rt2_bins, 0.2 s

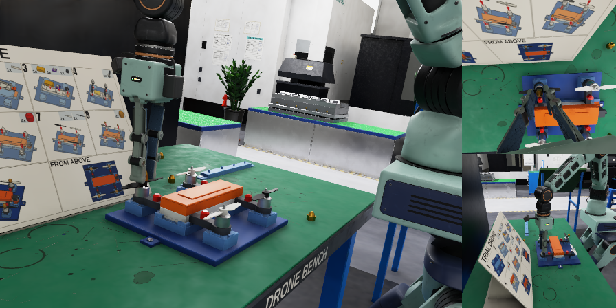R 460 305 91, 0 0 -100, 18 -98 0, 23. Base. Camera -10 855 287, 47 -86 -21, -85 -50 13

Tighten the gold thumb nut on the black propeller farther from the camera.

0 128 128 128 127 127 219 214 128 128 128
